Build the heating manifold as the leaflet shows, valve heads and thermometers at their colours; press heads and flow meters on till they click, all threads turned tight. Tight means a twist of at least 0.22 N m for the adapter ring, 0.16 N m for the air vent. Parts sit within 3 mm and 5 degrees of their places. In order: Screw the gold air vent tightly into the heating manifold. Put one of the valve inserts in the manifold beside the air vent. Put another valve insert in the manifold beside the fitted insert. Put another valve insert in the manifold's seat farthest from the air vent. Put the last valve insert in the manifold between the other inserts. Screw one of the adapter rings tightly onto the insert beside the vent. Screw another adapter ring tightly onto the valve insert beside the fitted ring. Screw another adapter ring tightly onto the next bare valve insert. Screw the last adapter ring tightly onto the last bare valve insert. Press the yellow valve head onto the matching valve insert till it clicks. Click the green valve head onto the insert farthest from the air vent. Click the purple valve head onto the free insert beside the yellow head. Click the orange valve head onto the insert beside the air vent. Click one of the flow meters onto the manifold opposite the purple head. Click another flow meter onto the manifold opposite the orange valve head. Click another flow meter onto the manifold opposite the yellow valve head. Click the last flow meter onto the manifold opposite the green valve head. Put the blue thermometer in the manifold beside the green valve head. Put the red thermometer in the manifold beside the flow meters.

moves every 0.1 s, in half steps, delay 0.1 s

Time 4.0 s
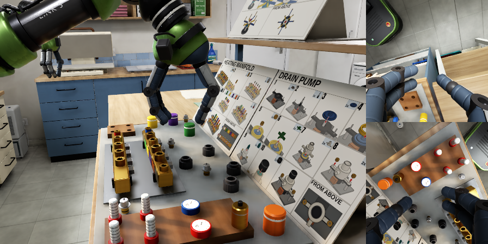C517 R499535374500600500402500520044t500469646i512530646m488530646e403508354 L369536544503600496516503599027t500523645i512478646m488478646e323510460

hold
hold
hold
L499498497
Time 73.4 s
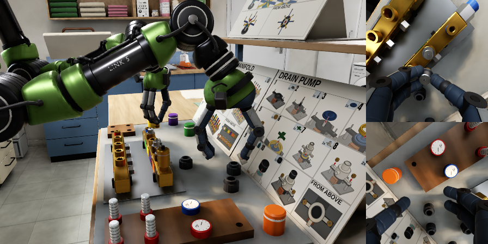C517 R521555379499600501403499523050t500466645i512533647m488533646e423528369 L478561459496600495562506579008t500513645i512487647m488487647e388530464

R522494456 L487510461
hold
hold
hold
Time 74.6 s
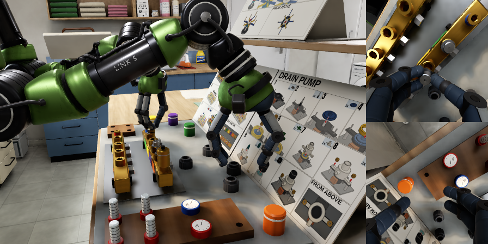C517 R525554372500600500403500523050t500466645i512533647m488533646e427526366 L476563452495600495565507576008t500513645i512487647m488488647e387531462

L498510502
L500522502498500502500
L500532502
L498532502
L498530502
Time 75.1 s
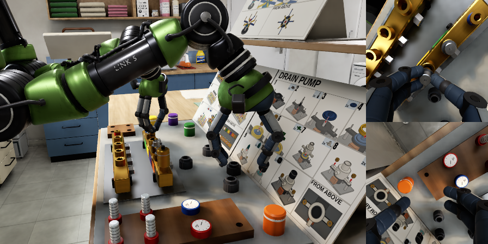C517 R525554372500600500403500523050t500466645i512533647m488533646e427526366 L476566452494600494565509576008t500513645i512487647m488488647e387531462

L496528502
L496520500
L496510500
hold
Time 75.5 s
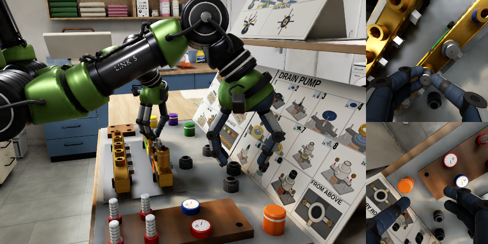C517 R525554372500600500403500523050t500466645i512533647m488533646e427526366 L476571452494600494565509576008t500513645i512487647m488488647e386531462

hold
Lt500495499i500505498m500505498
L498498500t500499500i500500501m500500501
Lt500501500i500498500m500498500
L498494500t500503500i500497500m500497500
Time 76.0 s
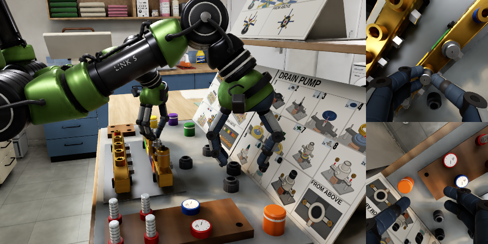C517 R525554372500600500403500523050t500466645i512533647m488533646e427526366 L476571452494600494565509576010t500514646i512486647m488487647e386531462

L498474500500498500500t500504499i500496499m500496499
L502456498500494500500t500499500i500501500m500501500
L519454489502482498500t500507500i500493500m500493500
L540468479504472496500t500515500i500485500m500485500
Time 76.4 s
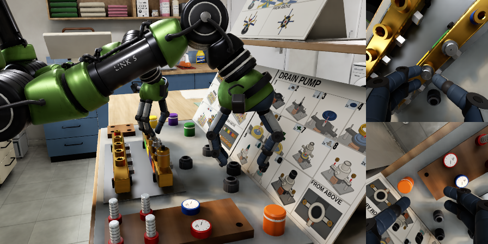C517 R525554372500600500403500523050t500466645i512533647m488533646e427526366 L477567452494600494563509577014t500516645i512484647m488485647e387531462

R498498500 L555488470506464496500t500517500i500483500m500483500
L563500467506462496500t500512500
L563506465506460496500
L563506465506460496500
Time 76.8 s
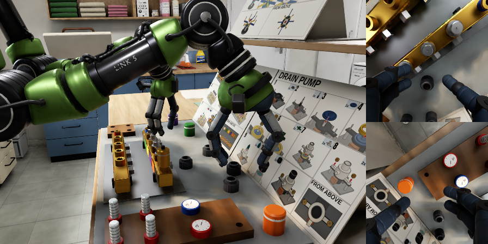C517 R525554372500600500403500523050t500466645i512533647m488533646e427526366 L488565447497600496544504590048t500533645i512467647m488468647e400525457

L563508467506460496500
L559512471506462496500
L544524477504470496500
L525534488502480496500
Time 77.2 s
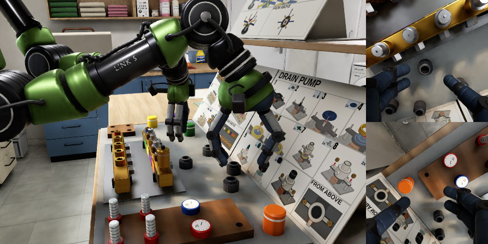C517 R525554371500600500403500523050t500466645i512533647m488533646e427526366 L498567441499600500523500597050t500534645i512467647m488467647e412518451

L508530495500490498500
hold
hold
hold
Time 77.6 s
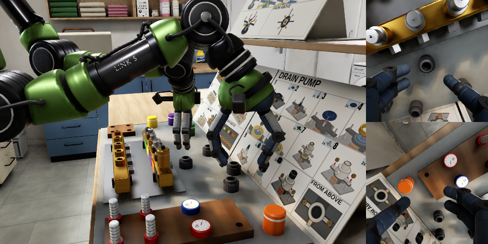C517 R525554372500600500403500523050t500466645i512533647m488533646e427527366 L499571440500600500519500598050t500534645i512467647m488467647e414516451

hold
L498520502
L498542504
L498564504
L498568502t500496500i500505500m500505500
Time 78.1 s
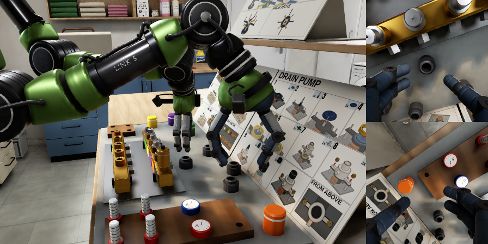C517 R525554371500600500403500523050t500466645i512533647m488533646e427526366 L499575440500600500519500598050t500534645i512467647m488467647e414516451

L496560502t500495500
L496546502t500495500i500505500m500506500
L496526502t500495500i500506500m500506500
Lt500495500i500506500m500506500
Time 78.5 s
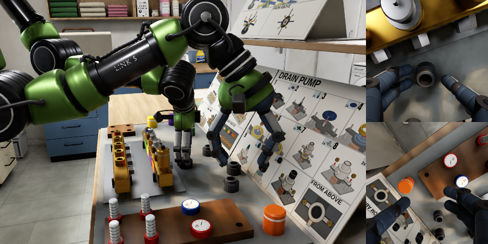C517 R525554371500600500403500523050t500466645i512533647m488533646e427526366 L499586441500600500519500598040t500529645i512472647m488473647e415515450

L498502500t500495500i500506500m500506500
Lt500495500i500506500m500506500
Lt500501500i500506500m500501500
Lt500496499i500503499m500503499
Lt500491498i500505498m500507498
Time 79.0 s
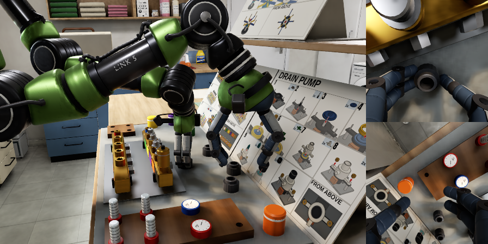C517 R525554371500600500403500523050t500466645i512533647m488533646e427526366 L499586440500600500519500598032t500526646i512478647m488477647e415515450

Lt500488496i500506497m500508497
L498486502t500491497m500507498
L498464502i500506498
L496434502i500507498
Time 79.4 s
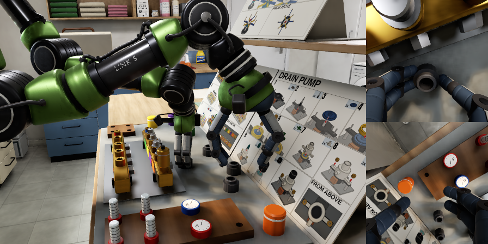C517 R525554371500600500403500523050t500466645i512533647m488533646e427526366 L499586440500600500519500598029t500524645i512478646m488478647e415515450

L494406500500504500500m500508498
L481396488500512500500t500491497
L462400471498522502500t500490497i500508498m500509497
L442422451496528502500t500489497i500509498m500510497
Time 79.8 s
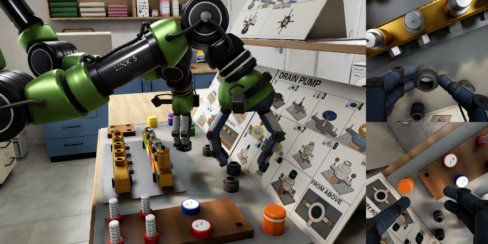C517 R525554371500600500403500523050t500466645i512533647m488533646e427526366 L498571439501600500522500597029t500524645i512478646m488478647e412517451

L425448436496530502500
L423472436496528502500
L434486445498524502500i500509497
L455492464498516502500
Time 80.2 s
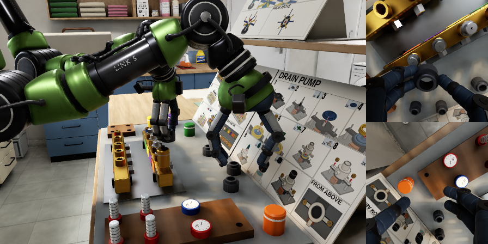C517 R525554371500600500403500523050t500466645i512533647m488533646e427526366 L486562428500600497540503592029t500524645i512478647m488478647e402523449

L475496482
hold
L496500500500502502500
hold
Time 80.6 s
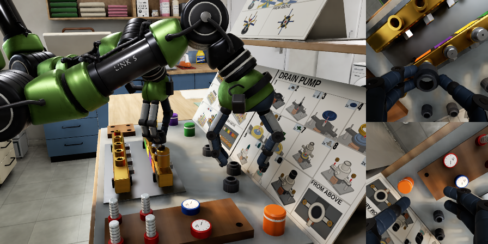C517 R525554371500600500403500523050t500466645i512533647m488533646e427526366 L483562426499600497543503590029t500524645i512478646m488478647e400524449

hold
L496510500502500496500
L496520498503500492500
L496528498
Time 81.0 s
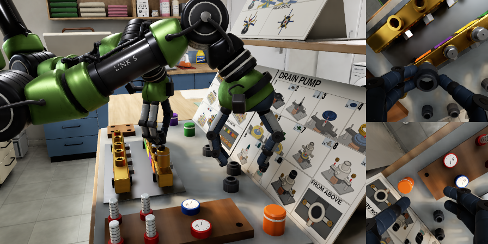C517 R525554371500600500403500523050t500466645i512533647m488533646e427526366 L483563426499600498544502590029t500524645i512478646m488478647e400524449

L498530500502500496500
L498528502
L498528502
L498526502
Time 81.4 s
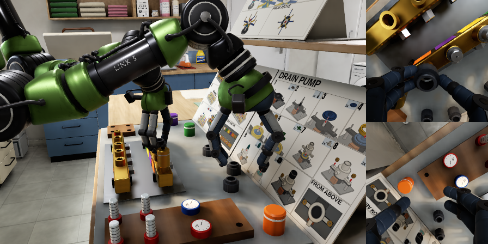C517 R525554371500600500403500523050t500466645i512533647m488533646e427526366 L483568425501600499544500590029t500524645i512478646m488478647e398525449

L498524500500506500500
L498516500500534500500
L498508500500568500500
L498502500498594498500
